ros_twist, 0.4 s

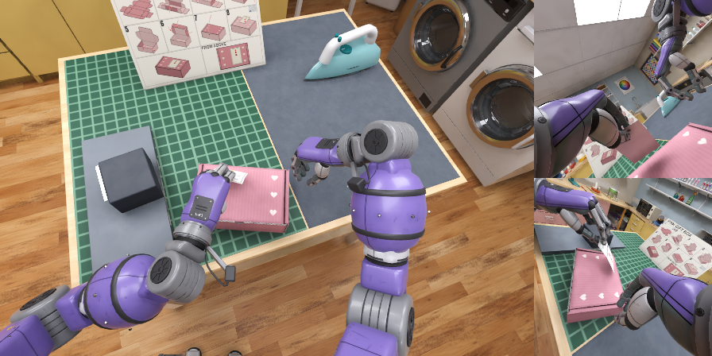R 544 -241 149, -13 2 -99, 54 84 -5, 10, tips 15 34 125, 21 59 125, 4 59 125, -13 60 122. L 509 -67 179, 73 -8 -68, -67 15 -73, 0, tips 16 -41 124, 24 -53 124, 7 -52 124, -10 -42 56. Base. Camera 257 -140 719, 44 -2 -90, 8 -99 6

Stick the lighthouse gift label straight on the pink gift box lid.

right_twist: {linear: {x: 0.000, y: 0.000, z: 0.000}, angular: {x: 0.00, y: 0.00, z: 0.00}}
right_gripper: {position: 0.010}
right_thumb: {thumb_x: 0.000, thumb_y: 0.000, thumb_z: 0.000}
right_index: {index_x: 0.000, index_y: 0.000, index_z: 0.000}
right_middle: {middle_x: 0.000, middle_y: 0.000, middle_z: 0.000}
right_ring: {ring_x: 0.000, ring_y: 0.000, ring_z: 0.000}
left_twist: {linear: {x: -0.020, y: -0.117, z: -0.054}, angular: {x: -0.13, y: -0.47, z: 0.36}}
left_gripper: {position: 0.000}
left_thumb: {thumb_x: 0.000, thumb_y: 0.000, thumb_z: 0.000}
left_index: {index_x: 0.000, index_y: 0.000, index_z: 0.000}
left_middle: {middle_x: 0.000, middle_y: 0.000, middle_z: 0.000}
left_ring: {ring_x: 0.000, ring_y: 0.000, ring_z: 0.000}
cmd_vel: {linear: {x: 0.000, y: 0.000}, angular: {z: 0.000}}
